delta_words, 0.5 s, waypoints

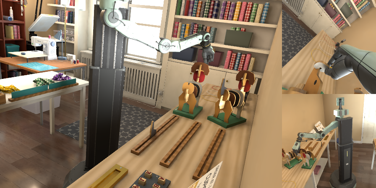R 567 286 1797, 16 98 -11, 57 0 82, 0, tips 19 46 148, 22 69 149, 8 54 76, -13 51 68. Base. Camera 632, 3 31 95, 99 -11 0

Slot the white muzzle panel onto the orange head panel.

R left 1 down 6 near 1t502514495i503487495m500500500r500500500 B500500500
